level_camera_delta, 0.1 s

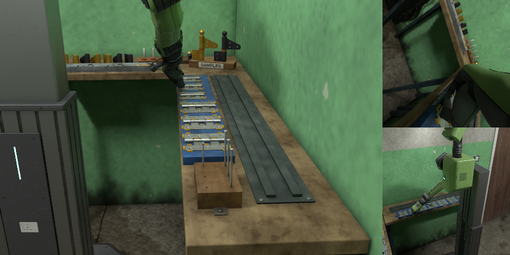R -36 386 1343, 45 87 21, -42 0 91, 0, tips 17 40 106, 19 51 107, 7 44 68, -10 42 60. Base. Camera 406, 0 37 93, 100 0 0

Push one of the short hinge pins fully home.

R501500500500500500501t500502499i500499499m500500500r500500500 B500500500
